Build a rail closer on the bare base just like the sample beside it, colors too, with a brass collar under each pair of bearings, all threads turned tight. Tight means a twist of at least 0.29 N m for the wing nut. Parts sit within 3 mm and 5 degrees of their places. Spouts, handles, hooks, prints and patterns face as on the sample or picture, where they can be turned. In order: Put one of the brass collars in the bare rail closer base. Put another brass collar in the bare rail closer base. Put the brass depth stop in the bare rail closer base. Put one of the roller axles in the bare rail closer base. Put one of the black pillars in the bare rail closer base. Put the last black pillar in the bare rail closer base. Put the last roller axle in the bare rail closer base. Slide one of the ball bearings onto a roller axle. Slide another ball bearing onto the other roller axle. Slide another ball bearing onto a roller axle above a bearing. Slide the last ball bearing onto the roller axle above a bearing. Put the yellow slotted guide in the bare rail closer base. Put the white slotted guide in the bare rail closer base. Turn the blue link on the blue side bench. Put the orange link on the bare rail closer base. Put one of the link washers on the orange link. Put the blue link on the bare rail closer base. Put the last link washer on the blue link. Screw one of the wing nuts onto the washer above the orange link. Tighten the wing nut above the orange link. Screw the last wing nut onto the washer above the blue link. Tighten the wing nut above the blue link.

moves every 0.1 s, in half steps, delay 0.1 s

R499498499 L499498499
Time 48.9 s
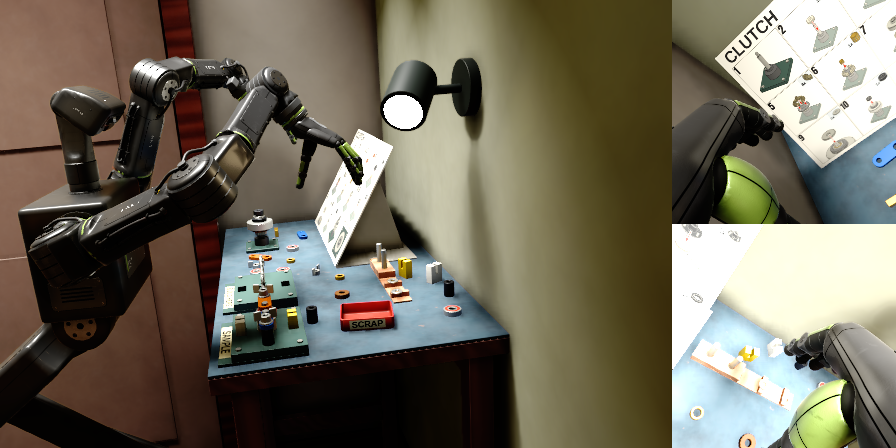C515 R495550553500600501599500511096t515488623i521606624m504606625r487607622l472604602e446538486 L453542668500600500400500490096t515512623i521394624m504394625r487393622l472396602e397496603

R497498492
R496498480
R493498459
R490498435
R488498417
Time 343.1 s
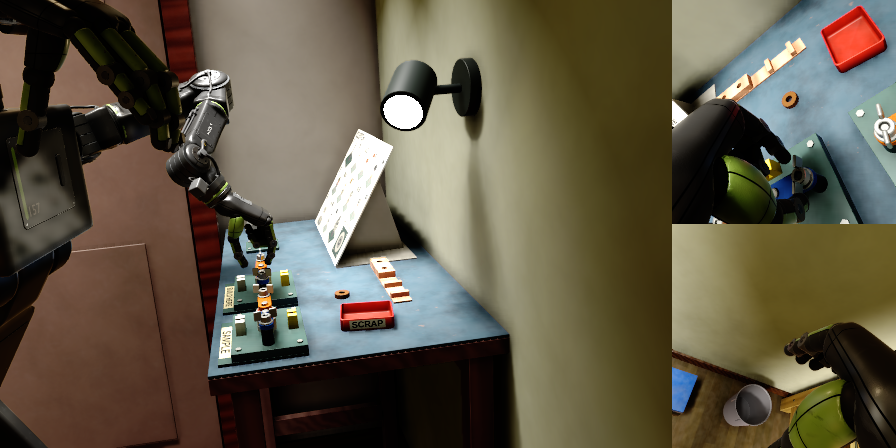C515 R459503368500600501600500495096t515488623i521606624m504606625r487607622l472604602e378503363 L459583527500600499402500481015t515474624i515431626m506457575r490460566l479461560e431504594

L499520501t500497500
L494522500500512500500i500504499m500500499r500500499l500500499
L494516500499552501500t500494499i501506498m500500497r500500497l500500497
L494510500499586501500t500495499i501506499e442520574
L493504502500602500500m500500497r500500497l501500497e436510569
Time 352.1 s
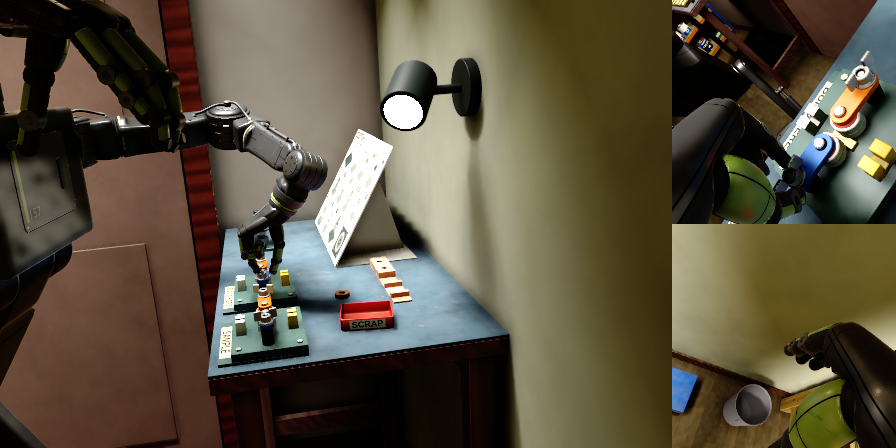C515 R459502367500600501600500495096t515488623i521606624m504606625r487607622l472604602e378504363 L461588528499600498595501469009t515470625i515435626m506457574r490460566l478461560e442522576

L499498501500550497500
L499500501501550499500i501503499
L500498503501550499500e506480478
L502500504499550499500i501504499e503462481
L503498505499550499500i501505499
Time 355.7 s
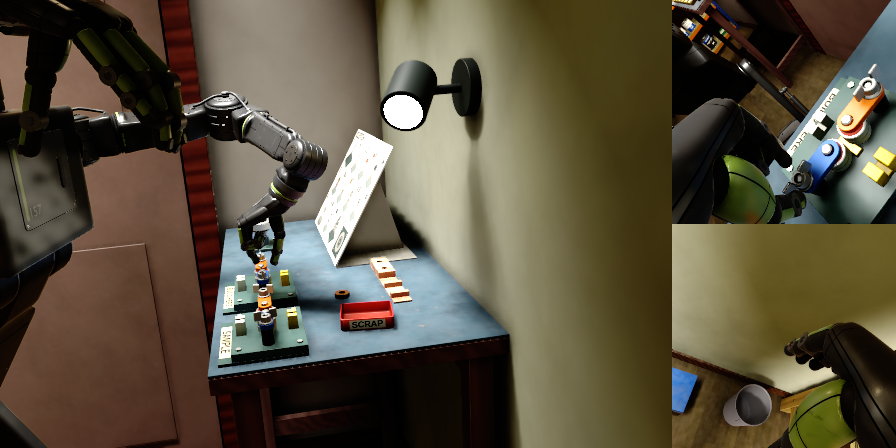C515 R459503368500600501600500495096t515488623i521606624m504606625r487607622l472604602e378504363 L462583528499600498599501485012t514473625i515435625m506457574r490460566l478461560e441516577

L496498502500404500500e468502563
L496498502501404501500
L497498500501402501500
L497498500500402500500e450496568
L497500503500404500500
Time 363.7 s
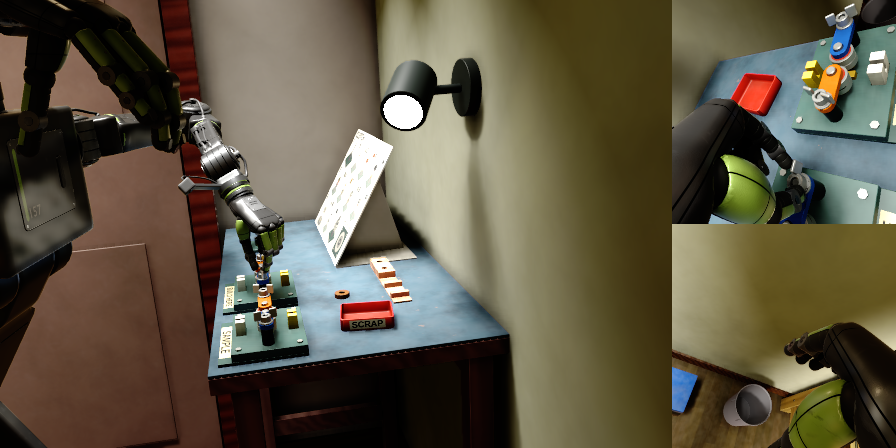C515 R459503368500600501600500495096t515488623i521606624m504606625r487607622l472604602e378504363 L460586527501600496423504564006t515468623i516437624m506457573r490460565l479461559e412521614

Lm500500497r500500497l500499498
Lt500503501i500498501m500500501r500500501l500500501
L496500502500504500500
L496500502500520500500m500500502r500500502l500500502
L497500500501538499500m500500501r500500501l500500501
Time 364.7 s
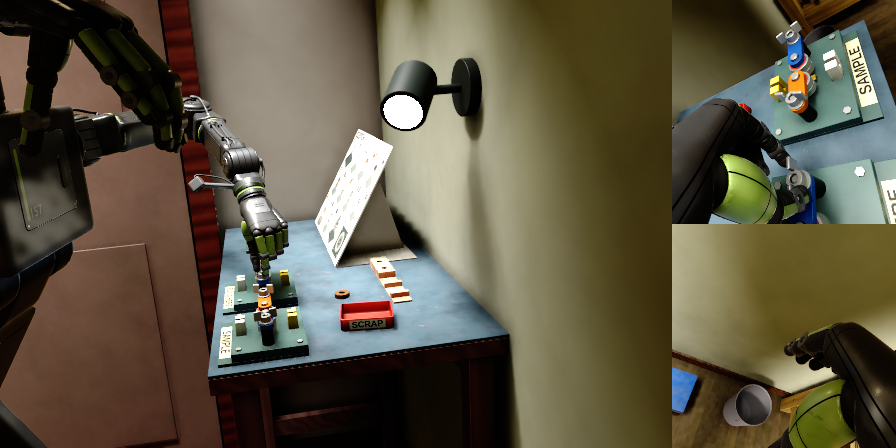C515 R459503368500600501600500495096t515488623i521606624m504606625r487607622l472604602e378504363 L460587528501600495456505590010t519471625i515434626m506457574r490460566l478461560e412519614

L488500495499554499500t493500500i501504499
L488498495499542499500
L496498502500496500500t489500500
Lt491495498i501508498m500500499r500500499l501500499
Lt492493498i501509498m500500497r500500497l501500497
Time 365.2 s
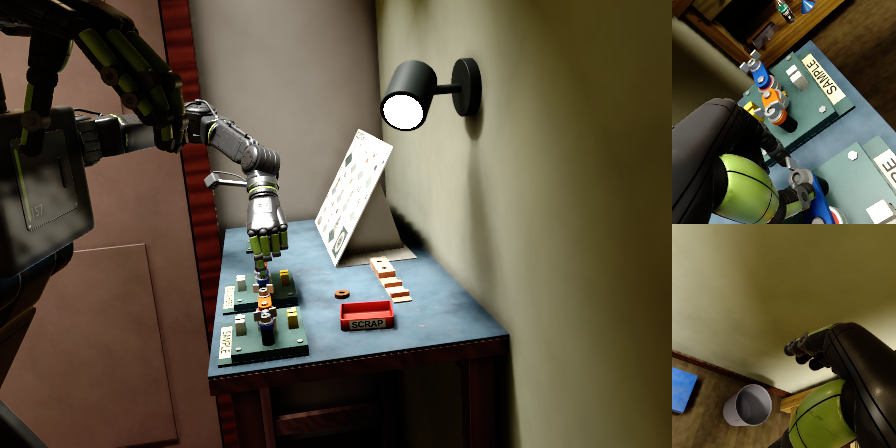C515 R459503368500600501600500495096t515488623i521606624m504606625r487607622l472604602e378504363 L461587528501600495483505598011t523471625i515433626m506457574r490460566l478461560e414521613

Lt494494498
Lm500500497r500500497l500500497
L497498500500502500500m500500498
Re500500500 L497498500501482501500t493496499i501507498e500484500
L497498500501458501500t493500500i501503499m500500502r500500502l500500502
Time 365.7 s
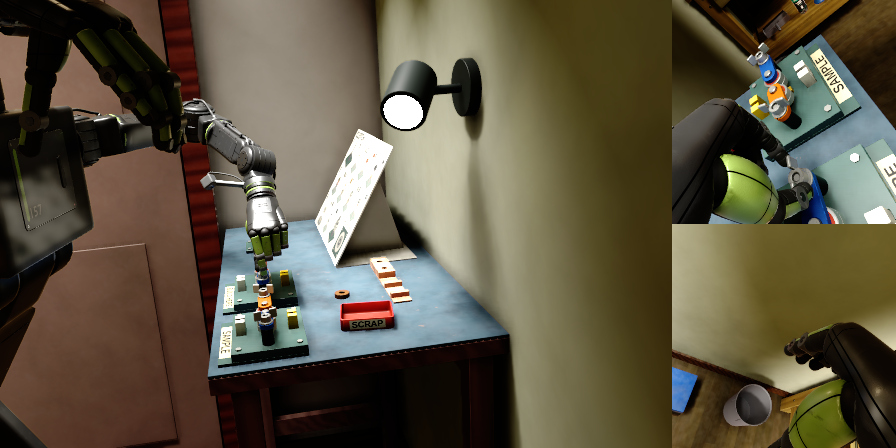C515 R459503368500600501600500495096t515488623i521606624m504606625r487607622l472604602e378504363 L461587528501600495479505598010t523470624i515433626m507457570r490460562l479461556e414521613

L496498502499446501500t493503500i500500499l500500503
L499494501499450501500i500499500l500500503e489506506
L499486501499470501500t496503500i500499500m500500502r500500502
L500476500r500500502
L503460497t499501500
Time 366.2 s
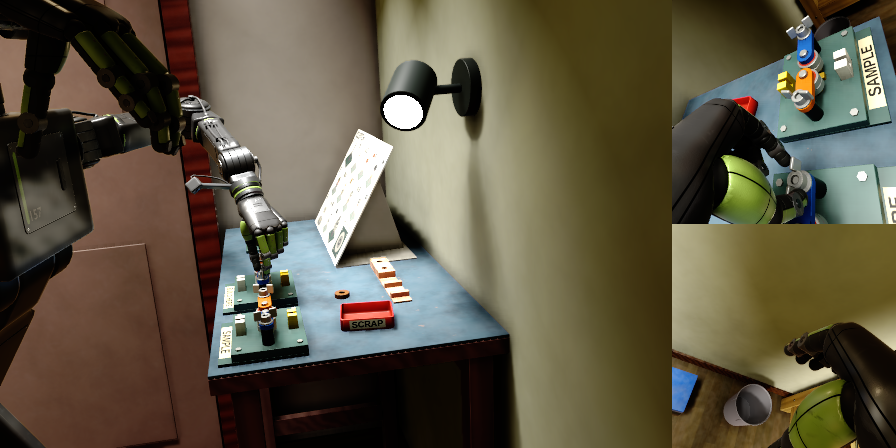C515 R459503367500600501600500495096t515488623i521606624m504606625r487607622l472604602e379505364 L460586528501600495444504583013t515473624i515434625m507457573r490460564l478461559e411519615

L504450490t500508500i500492500
L510442474503502500500t501517500i500483500
L519438458i500484500
L528440442504500501500
L534446434
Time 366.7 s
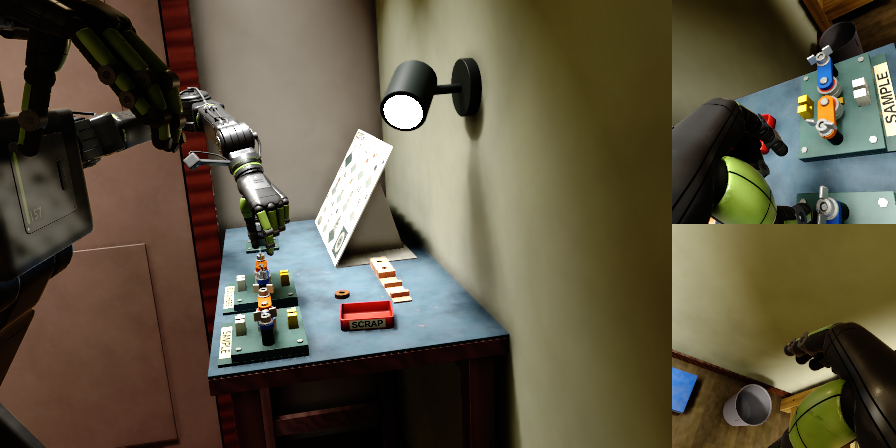C515 R459503368500600501600500495096t515488623i521606624m504606625r487607622l472604602e379504364 L463573522501600496444504583034t515487624i515419625m507457574r490460566l478461559e415513611

L534450431503500500500
L532456437
L523464450500500500500
L514476469500500500500
L506488487
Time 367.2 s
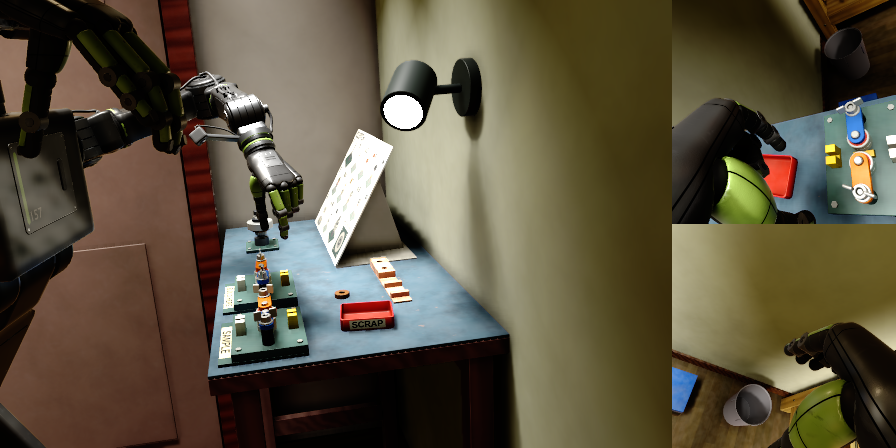C515 R459503367500600501600500495096t515488623i521606624m504606625r487607622l472604602e379504364 L472561505500600499444501583040t515491624i515416625m507457574r490460566l478461559e429506596

hold
L497498503
hold
R497498503
hold
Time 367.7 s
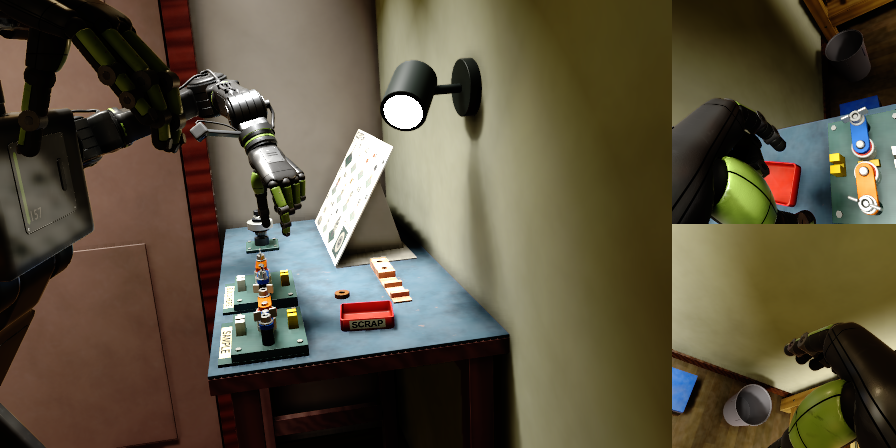C515 R459503368500600501600500495096t515488623i521606624m504606625r487607622l472604602e379504364 L473559503500600499444501583040t515491624i515416625m507457574r490460566l478461559e430505594

hold
hold
hold
hold
hold
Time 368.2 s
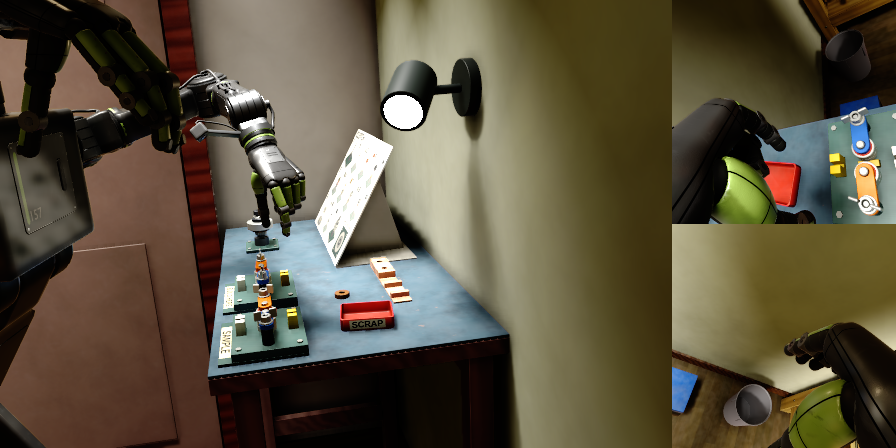C515 R459503368500600501600500495096t515488623i521606624m504606625r487607622l472604602e379504364 L473559503500600499444501583040t515491624i515416625m507457574r490460566l478461559e430505594

hold
hold
hold
hold
hold
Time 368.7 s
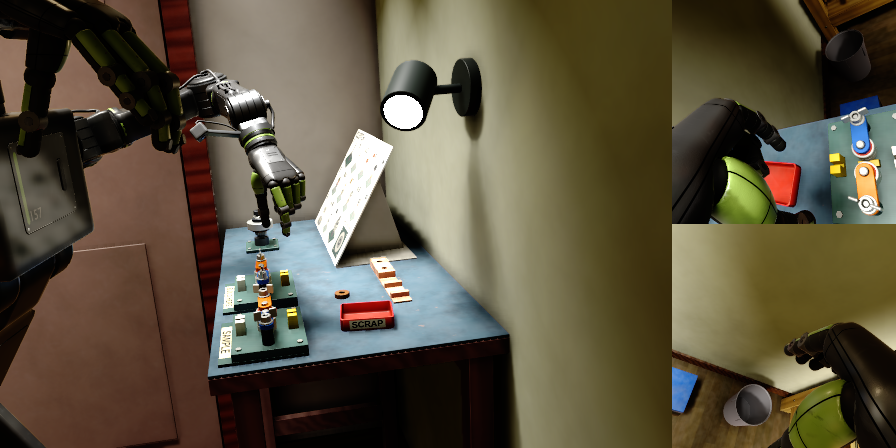C515 R459503368500600501600500495096t515488623i521606624m504606625r487607622l472604602e379504364 L473559503500600499444501583040t515491624i515416625m507457574r490460566l478461559e430505594

done
